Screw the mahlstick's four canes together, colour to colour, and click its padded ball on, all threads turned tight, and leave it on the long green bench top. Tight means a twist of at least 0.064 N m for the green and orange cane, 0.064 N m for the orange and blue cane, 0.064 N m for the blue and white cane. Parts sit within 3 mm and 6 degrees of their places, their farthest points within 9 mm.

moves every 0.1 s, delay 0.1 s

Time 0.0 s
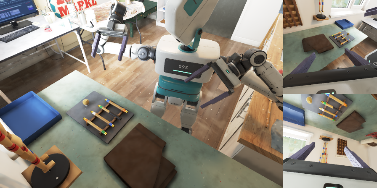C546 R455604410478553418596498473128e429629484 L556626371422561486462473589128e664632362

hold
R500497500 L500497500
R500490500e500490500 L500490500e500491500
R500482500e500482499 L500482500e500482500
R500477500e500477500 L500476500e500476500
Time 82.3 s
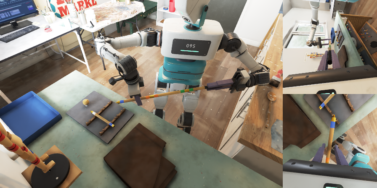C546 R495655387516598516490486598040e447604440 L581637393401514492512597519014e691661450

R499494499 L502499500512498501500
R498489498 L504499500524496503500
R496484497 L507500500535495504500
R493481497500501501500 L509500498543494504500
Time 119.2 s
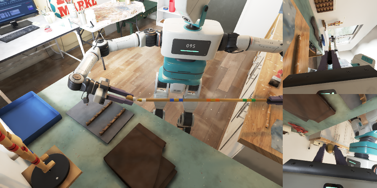C546 R487641376590544499498506600036e440614451 L656646379400497497503400500014e705613444

R502502499
R503502499
R505501500
R506500500
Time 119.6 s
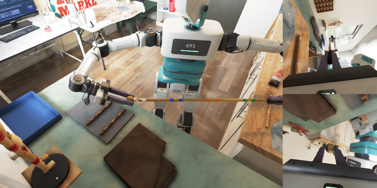C546 R489642376590543499498506600036e440614450 L656646379400497497503400500014e705613444

R506500500
R506500500
R505500501
R503500501
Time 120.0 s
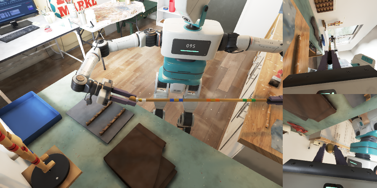C546 R491642376590543499498506600036e440614451 L656646379400496497504400500014e705613444

R502500500
hold
hold
hold
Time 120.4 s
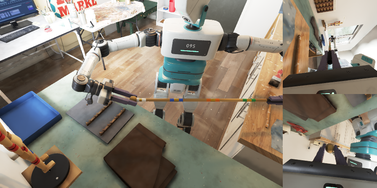C546 R492642376590543499498506600036e440614451 L656646379400496497504400500014e705613444

R505501500500500500512
R510501500500500498500
R516500501500499492500e501514500
R519499501500499486500e502523497
R519498501500499480500e504528497 Le501503502
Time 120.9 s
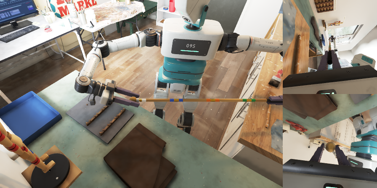C546 R496642376592539499498506600048e440617451 L656646379400497497503400500014e705613444

R519496501500499478500e505531496
R523497501501499481500e506530497
R527498501501499485500e507528498
R528499501500499491500e506522500
